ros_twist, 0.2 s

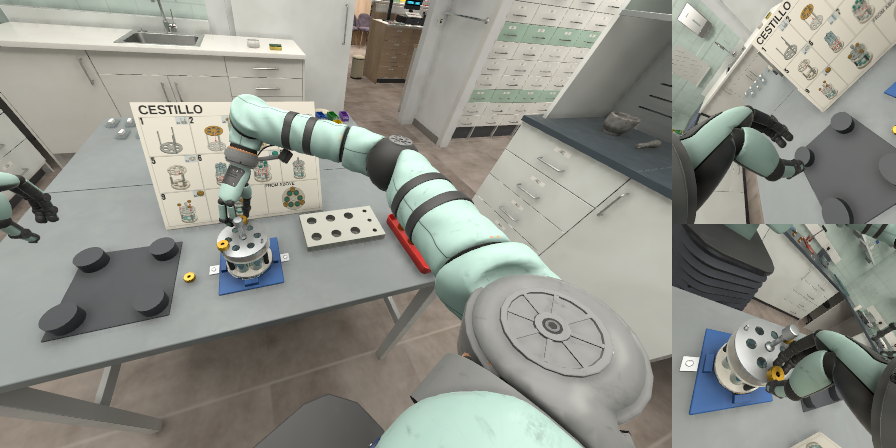R 542 -136 115, 0 0 -100, -50 86 0, 18, tips 12 24 105, 20 54 106, 6 54 105. L 588 136 202, 0 0 -100, -94 34 0, 28, tips 13 -19 105, 20 -59 106, 5 -60 106. Base. Camera 142 -52 495, 52 -47 -71, -60 -79 9

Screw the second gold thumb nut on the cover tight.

right_twist: {linear: {x: 0.001, y: 0.001, z: -0.004}, angular: {x: 0.00, y: 0.01, z: -0.96}}
right_gripper: {position: 0.001}
right_thumb: {thumb_x: 0.004, thumb_y: 0.044, thumb_z: -0.013}
right_index: {index_x: -0.004, index_y: -0.021, index_z: -0.008}
right_middle: {middle_x: 0.004, middle_y: -0.018, middle_z: -0.008}
left_twist: {linear: {x: 0.002, y: 0.001, z: -0.001}, angular: {x: 0.00, y: 0.00, z: 0.00}}
left_gripper: {position: 0.028}
left_thumb: {thumb_x: 0.000, thumb_y: 0.000, thumb_z: 0.000}
left_index: {index_x: 0.000, index_y: 0.000, index_z: 0.000}
left_middle: {middle_x: 0.000, middle_y: 0.000, middle_z: 0.000}
cmd_vel: {linear: {x: 0.000, y: 0.000}, angular: {z: 0.00}}
